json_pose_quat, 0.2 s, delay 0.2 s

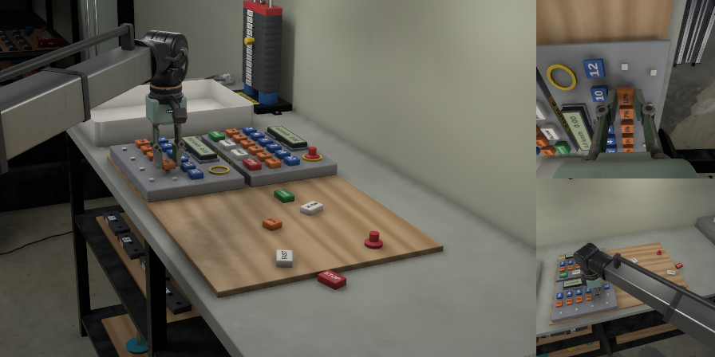R 696 536 69, 0 0 -100, -100 4 0, 26. Base. Camera 169 -889 618, 44 82 -36, 89 -46 3
{"arm": {"position": [0.696, 0.536, 0.069], "rotation": [0.001, -0.693, 0.721, 0.000], "gripper": 0.026}, "base": [0.000, 0.000, 0.000]}

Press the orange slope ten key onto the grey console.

{"arm": {"position": [0.696, 0.536, 0.052], "rotation": [0.001, -0.694, 0.720, 0.000], "gripper": 0.000}}
